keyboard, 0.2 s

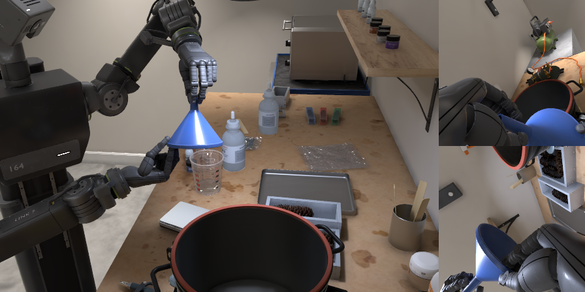R -114 376 780, 48 -78 40, 81 57 15, 0, tips 13 33 105, 21 43 106, 6 45 105, -9 36 47, -18 35 43. L -61 295 818, 1 94 -33, -45 30 84, 14, tips 13 -26 105, 20 -52 105, 5 -52 106, -8 -34 56, -18 -33 50. Camera 1575, -1 44 90, 100 3 0

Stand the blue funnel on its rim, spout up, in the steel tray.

L> x1 thumb 0 3 0 index 0 3 0 middle 0 -3 -1
